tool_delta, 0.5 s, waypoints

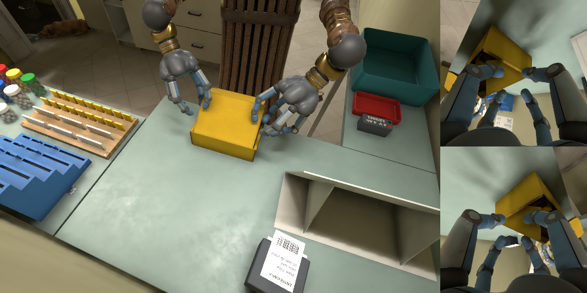R -80 535 542, 35 81 -46, 85 -49 -21, 55, tips 0 -37 178, 39 1 180, 0 38 179, -37 0 178. L 148 536 461, -57 81 -14, 79 49 -38, 54, tips 0 37 179, 39 -1 179, -1 -37 179, -36 0 179. Base. Camera 1463, 1 82 58, 100 -1 0

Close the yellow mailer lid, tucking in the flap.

R498496500500501501497t500500500i498499499m501498499r500500500 L498503500500502499499t500500500i498500500m501500500r500500500 B500500500
